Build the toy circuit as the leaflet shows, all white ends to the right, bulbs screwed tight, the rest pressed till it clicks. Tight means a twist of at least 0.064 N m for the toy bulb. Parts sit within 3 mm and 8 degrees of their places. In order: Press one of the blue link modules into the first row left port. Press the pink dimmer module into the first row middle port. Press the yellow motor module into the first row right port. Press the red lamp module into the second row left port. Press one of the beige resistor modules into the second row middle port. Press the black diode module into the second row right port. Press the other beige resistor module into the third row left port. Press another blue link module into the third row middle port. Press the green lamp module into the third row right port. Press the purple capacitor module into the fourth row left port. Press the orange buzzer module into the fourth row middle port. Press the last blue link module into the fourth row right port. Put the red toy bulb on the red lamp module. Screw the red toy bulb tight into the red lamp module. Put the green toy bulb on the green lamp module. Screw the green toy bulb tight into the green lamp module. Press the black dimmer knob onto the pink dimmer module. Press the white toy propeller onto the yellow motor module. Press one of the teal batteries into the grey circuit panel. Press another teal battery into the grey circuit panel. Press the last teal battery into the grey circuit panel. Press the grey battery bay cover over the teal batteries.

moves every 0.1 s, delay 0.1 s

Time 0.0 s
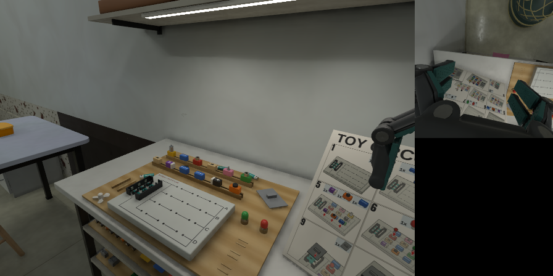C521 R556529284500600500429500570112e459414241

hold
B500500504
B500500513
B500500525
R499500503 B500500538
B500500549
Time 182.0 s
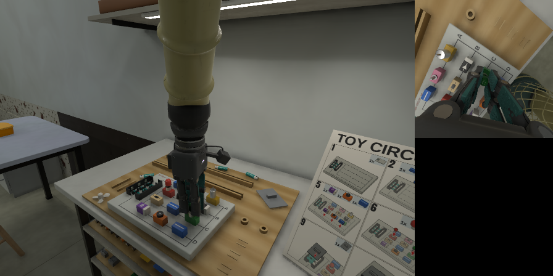C521 R494583355501600500464500407015e494436273

R499501501500557500500
R500501501500559500500
R501501500500559500500
R501501500500558499500
R501500500499557499500e467492527
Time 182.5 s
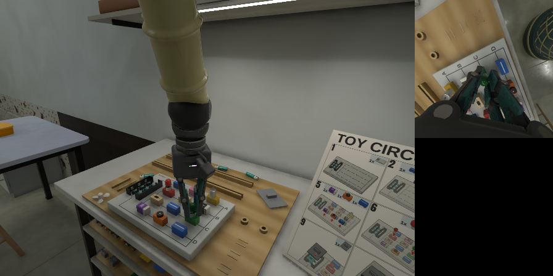C521 R494583355500600499401500489015e476427287

R501500500499558500500
R501500500500558500500
R500500500500558499500
R501500500499558499500
R501500499499558499500
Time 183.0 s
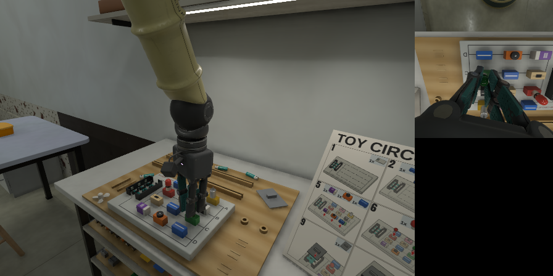C521 R494583355499600499446500584014e458424300

R501500499500558499500
R501500499500558499500
R500500499499558499500
R500500499499558499500
R500500499500558499500
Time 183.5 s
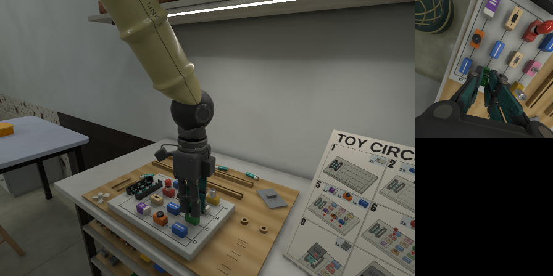C521 R494583355499600499552501585014e439426314

R500500499500558499500
R499500499500558500500e465516526
R499500499499558500500
R499500499499557499500
R499500500499557499500
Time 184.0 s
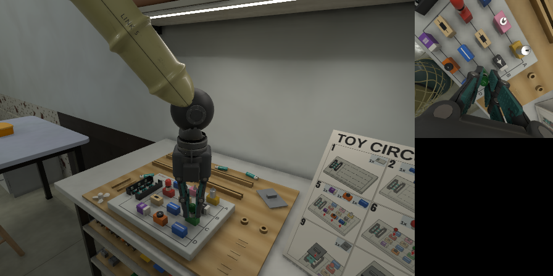C521 R494583354499600501600501491015e420434327

R499500500500558499500
R499500500500555500511
R499500500500534500500
R499501501
R499500500
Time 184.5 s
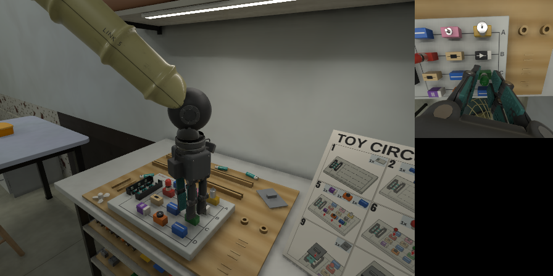C521 R493583355500600501559501419026e404445337

hold
hold
hold
R501497499
R501493499
R500486500
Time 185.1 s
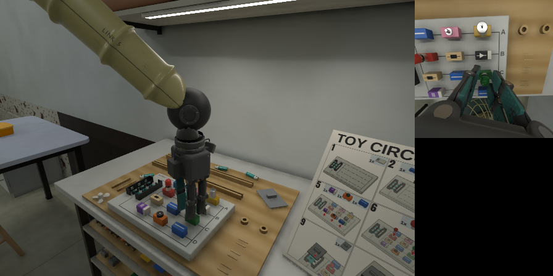C521 R493582355500600501559500420026e404445337

R499481502
R498483510499493500500
R497489521499484500518
R496496535500475500500
R496502545500468500500
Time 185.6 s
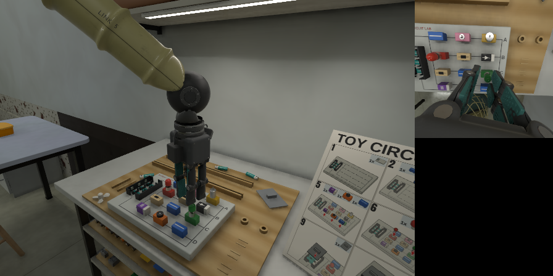C521 R492575359500600500568500427031e401442335

R496505547500466500500
R495507548501465500500
R495509548501465500500e512511507
R495510548501466500500
R495510547500466500500
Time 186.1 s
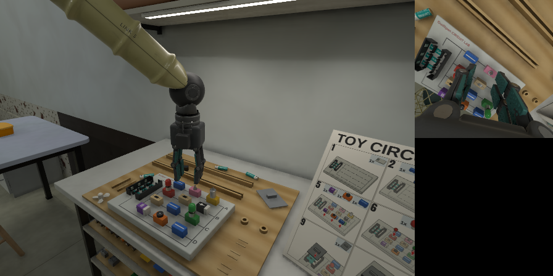C521 R489577385500600500599500483044e406446338

R495511547500466500500
R495511547501466500500
R495512547501466500500
R496513547501467500500
R496514544501468500500
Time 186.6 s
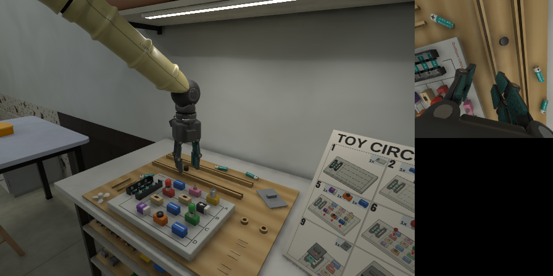C521 R485584411500600499588501547044e414456343

R496512538501473500500
R497510528501480501500
R497507518501486501500
R499505510501492500500
R499502504
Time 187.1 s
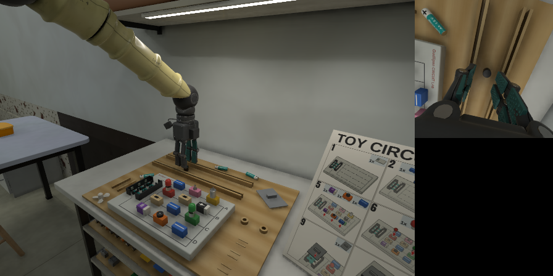C521 R483590429499600499559502581044e422467348

R499501501
hold
hold
hold
R500500500500500500483
hold
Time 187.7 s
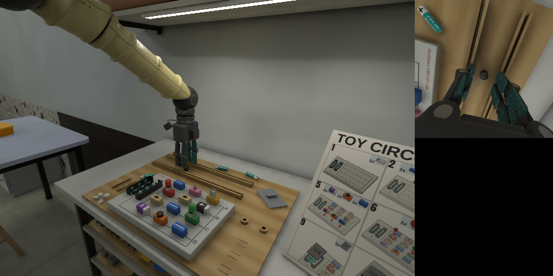C521 R483591430500600499557501582044e423468348

hold
R499499499
hold
hold
R500502501
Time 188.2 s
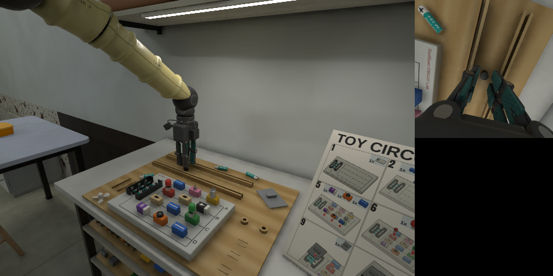C521 R483591430499600499557501582027e423468348

R500506501
R499509500
R499509500
R499508500
R500505500
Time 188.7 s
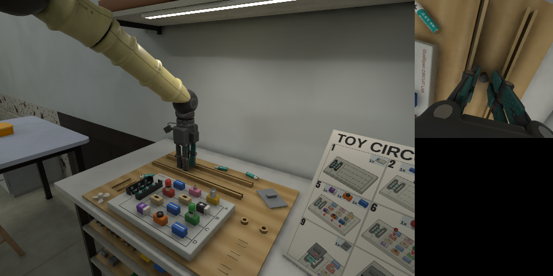C521 R483594430500600499557501582027e423471349

R500503500500500500482
hold
hold
hold
hold
